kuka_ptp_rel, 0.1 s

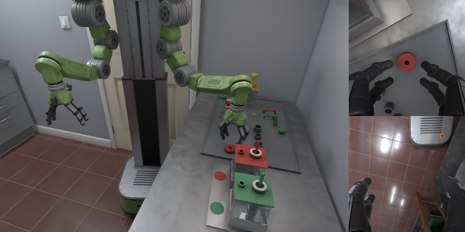R joints 13 -38 69 87 105 164 2, 373 -266 972, 0 0 -100, 0 100 0, 126, tips 18 -74 147, 18 74 147, -18 74 147, -18 -74 147. L joints 44 -16 53 66 133 130 139, 364 466 881, 0 0 -100, -64 -77 0, 52, tips 19 34 147, 18 -34 146, -18 -34 147, -18 34 147. Torso joints 783. Base. Camera 1124 243 1454, -85 -4 -52, -4 100 -1

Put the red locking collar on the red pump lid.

L: PTP_REL {A1 -0.06, A2 0.54, A3 -1.46, A4 -0.02, A5 0.99, A6 -1.56, A7 1.05}
